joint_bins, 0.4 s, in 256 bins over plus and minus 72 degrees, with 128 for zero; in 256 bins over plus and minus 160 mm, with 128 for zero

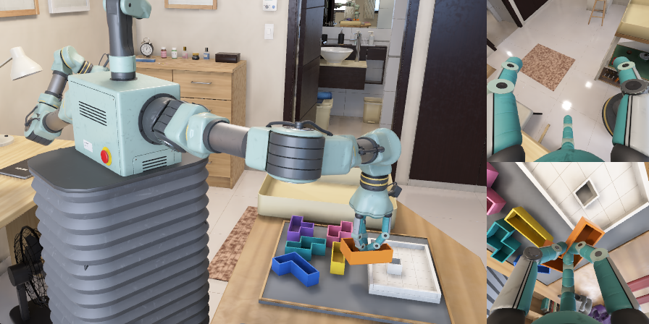R joints 48 99 -58 105 -115 95 -77, 303 -574 101, 0 0 -100, -56 -83 0, 0, tips 0 -10 146, 6 4 146, -6 4 146. L joints -21 56 77 112 -119 119 -129, 312 539 272, 75 -34 -56, -15 -92 35, 142, tips 0 82 147, 71 -41 147, -71 -41 147. Torso joints 330. Base. Camera -563 -1094 655, 63 69 -34, 74 -67 2

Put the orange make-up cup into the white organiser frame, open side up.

131 112 137 114 113 145 184 8 128 128 128 128 128 128 127 127 128 128 128 128 128 128 128 128 255 128 128 128 128 128 128 128 128 128 128 128 128 128
